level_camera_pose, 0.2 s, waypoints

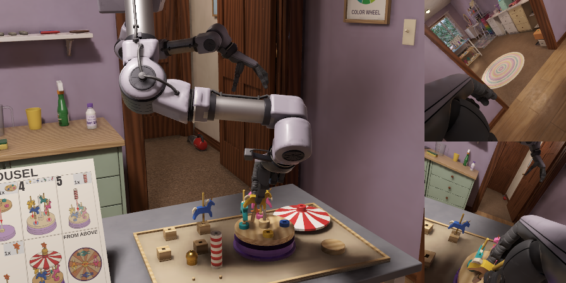R 98 441 1062, -20 97 14, -5 -16 99, 7, tips 15 34 124, 21 55 126, 5 56 125, -12 43 56, -28 40 51. L 131 302 1762, 8 100 0, -99 7 -7, 96, tips 15 12 123, 26 -105 124, 5 -106 125, -16 -106 122, -40 -102 103. Base. Camera 612, -1 28 96, 100 2 0
R524610516480597514495484599007t500500500i500500500m500500500r500500500l500500500 L533575691508600500401507493096t500500500i500500500m500500500r500500500l500500500 B500500500

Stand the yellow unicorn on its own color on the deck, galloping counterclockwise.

R532613516481597514495484599000t503524490i499487495m500491495l500499501 L533575691507600500401507493096
